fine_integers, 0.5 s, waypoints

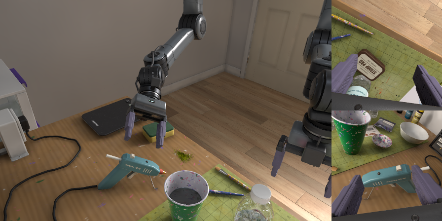R 596 -71 878, 78 42 -45, 61 -68 42, 81. L 544 306 901, 0 0 -100, 0 100 0, 94. Base. Camera 1018 266 1313, -71 -45 -54, -54 84 0
59581,-7140,87799,-23568,-12635,-16417,8100,54384,30589,90117,-2,31414,2,9400,0,0,0

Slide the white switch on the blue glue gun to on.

61634,-5476,86886,-23660,-12550,-16440,8100,54369,30588,90005,0,31415,1,9400,-18,4,-4
